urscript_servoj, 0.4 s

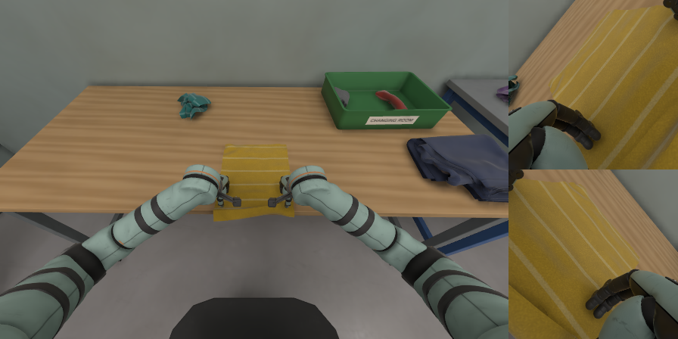R joints 37 30 -40 117 56 -115 90, 455 -97 18, -9 -1 -100, 99 8 -9, 40, tips 13 13 105, 18 66 105, 3 66 106. L joints 38 30 -41 116 57 -115 91, 457 95 17, -9 1 -100, -99 9 9, 40, tips 13 -13 104, 18 -66 106, 3 -65 105. Torso joints 225. Base. Head 0 43. Camera 151 0 542, 62 0 -78, 0 -100 0
servoj([0.6460, 0.5152, -0.6953, 2.0383, 0.9785, -2.0133, 1.5762]) # right
rq_move(127) # right
set_thumb([0.013, 0.013, 0.105]) # right
set_index([0.018, 0.066, 0.105]) # right
set_middle([0.003, 0.066, 0.106]) # right
servoj([0.6670, 0.5243, -0.7146, 2.0271, 0.9891, -2.0063, 1.5811]) # left
rq_move(129) # left
set_thumb([0.013, -0.013, 0.104]) # left
set_index([0.018, -0.066, 0.106]) # left
set_middle([0.003, -0.065, 0.105]) # left
set_torso([0.225])
set_base([0.000, 0.000, 0.0000])
set_head([-0.0006, 0.7516])

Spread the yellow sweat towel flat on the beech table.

rq_move(126) # right
set_index([0.018, 0.067, 0.105]) # right
set_middle([0.003, 0.066, 0.105]) # right
servoj([0.7106, 0.4902, -0.6791, 2.0212, 1.2622, -2.2186, 1.6829]) # left
rq_move(79) # left
set_thumb([0.013, -0.005, 0.104]) # left
set_index([0.018, -0.074, 0.106]) # left
set_middle([0.003, -0.073, 0.105]) # left
